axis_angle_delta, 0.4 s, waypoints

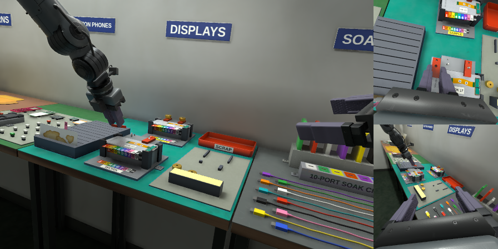R 173 -89 250, 69 68 -26, 72 -58 38, 94. L 377 442 111, 54 -5 -84, -9 -100 0, 21. Base. Camera -270 28 316, 93 26 -25, 29 -95 10

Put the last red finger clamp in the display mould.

left position: 0.8 -3.6 -0.9; rotation: -0.10 -0.99 -0.02 13.9; gripper: 0.0
base: 0.0 0.0 0.0
